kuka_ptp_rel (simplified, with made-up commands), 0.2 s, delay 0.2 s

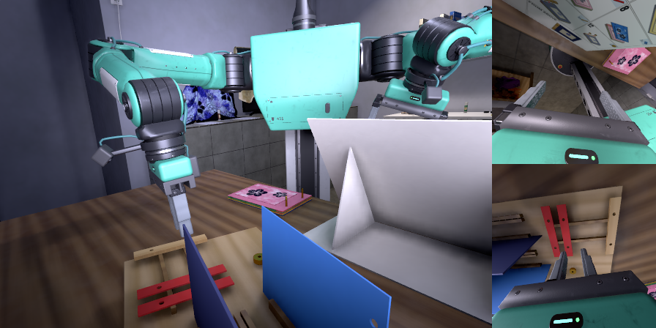R joints 95 34 -110 87 -80 69 97, 649 -176 111, -2 10 -99, -74 -67 -5, 27. L joints 100 63 -103 132 118 -81 49, 343 217 206, -40 -23 -89, -20 -93 33, 110. Torso joints 594. Base. Camera 1034 52 312, -94 -27 -23, -26 96 -7

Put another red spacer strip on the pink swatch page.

R: PTP_REL {A1 -1.23, A2 -0.90, A3 -0.35, A4 -1.31, A5 -1.14, A6 -0.75, A7 0.44}
L: PTP_REL {A1 0.09, A2 0.08, A3 0.06, A4 0.01, A5 0.12, A6 -0.10, A7 -0.04}
SET_torso({t1 -1.0})
